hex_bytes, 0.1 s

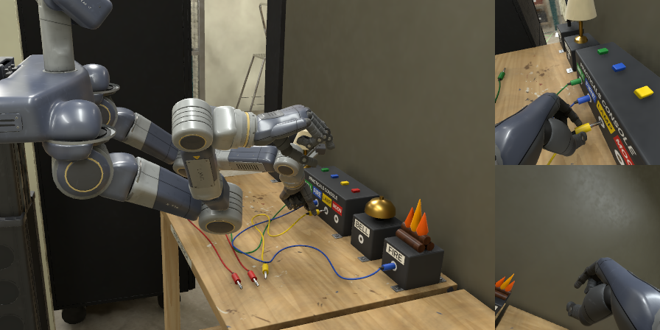R 134 289 899, 71 69 15, 68 -72 14, 15, tips 15 26 124, 15 68 125, 6 44 74, -10 40 66, -21 39 60. L 197 630 1409, 52 85 0, 33 -20 -92, 2, tips 16 -35 124, 16 -60 125, 7 -45 64, -10 -43 57, -22 -41 51. Base. Camera 676, 1 33 94, 100 -2 0

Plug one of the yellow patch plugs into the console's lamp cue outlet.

800800800800800800DA480080080080080080080080080080080080080080080081F7FB816800800800FFF800800800800800800800800800800800800800800800800800800
